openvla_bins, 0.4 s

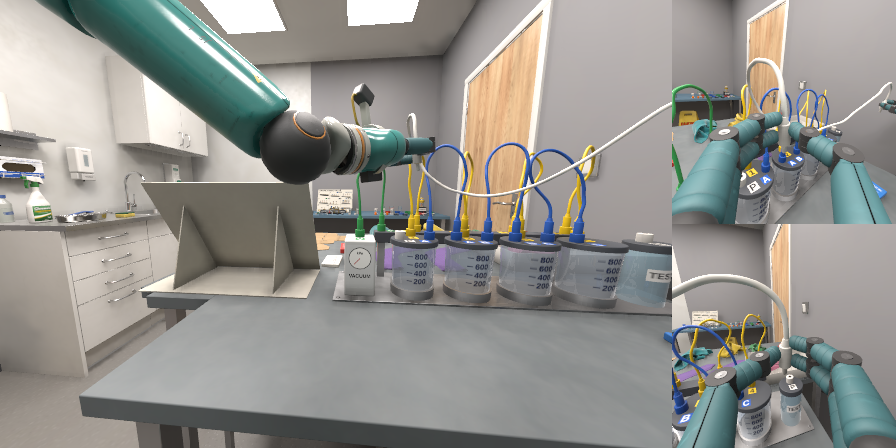R 581 -118 300, 39 -22 90, 92 2 -39, 7, tips 0 -11 144, 12 13 146, -12 13 146. L 132 -123 387, 74 -20 64, 66 6 -75, 6, tips 0 13 144, 12 -10 146, -12 -12 146. Base. Camera 244, 0 -99 -14

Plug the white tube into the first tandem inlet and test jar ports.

132 126 127 128 129 128 0 128 128 128 128 128 128 128 128 128 131 134 128 135 130 133 0 128 128 128 128 128 128 128 128 128 128 128 128
